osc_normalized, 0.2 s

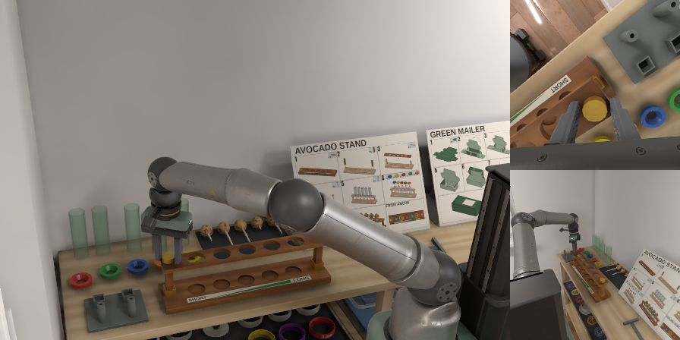R 543 -337 137, 0 0 -100, 85 -53 0, 38. Base. Camera 765 865 985, -30 -84 -45, -95 33 3

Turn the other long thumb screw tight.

[-0.001, -0.003, -0.001, -0.001, 0.000, 0.624, 0.31, 0.000, 0.000, 0.000]
